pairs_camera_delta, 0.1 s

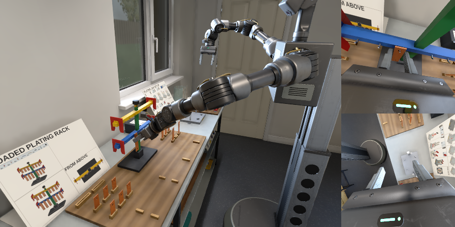R 266 -376 1495, -18 98 1, -90 -17 40, 76. L -170 128 1027, -72 48 50, 38 -33 87, 31. Base. Camera 654, 1 -93 -36

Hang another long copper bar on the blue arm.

R: position x=+0 y=+0 z=+0 | L: position x=+4 y=-2 z=-2 | base forward=+0 left=+0 turn_left=+0.0
